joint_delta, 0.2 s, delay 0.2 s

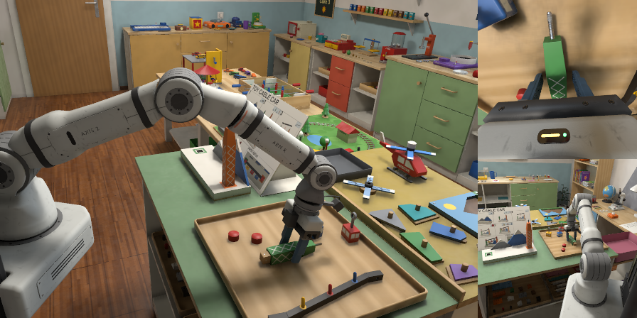R joints 74 62 64 -4 68 -14, 222 -618 26, -13 21 -97, -84 -54 0, 56. Torso joints 486. Base. Camera -596 -619 668, 89 15 -43, 19 -98 4

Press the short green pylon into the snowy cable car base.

R500503502499495498500 B500500500
